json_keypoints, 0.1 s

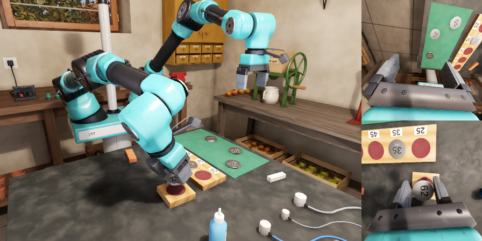R 825 -73 910, -11 49 -87, 98 20 -1, 49. L 720 300 1085, 0 0 -100, 0 -100 0, 94. Camera 1237 -327 1221, -79 51 -34, 53 85 1
{"right": {"points": [838.1, -132.0, 1014.3, 791.5, -80.3, 910.6, 859.2, -66.3, 910.2]}, "left": {"points": [720.1, 300.0, 1204.5, 720.2, 243.0, 1084.5, 720.2, 357.0, 1084.5]}}

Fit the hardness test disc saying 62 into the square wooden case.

{"right": {"points": [842.3, -138.9, 1004.5, 801.5, -86.3, 900.5, 858.4, -74.6, 900.3]}, "left": {"points": [720.1, 300.3, 1204.5, 720.1, 243.3, 1084.5, 720.1, 357.3, 1084.5]}}
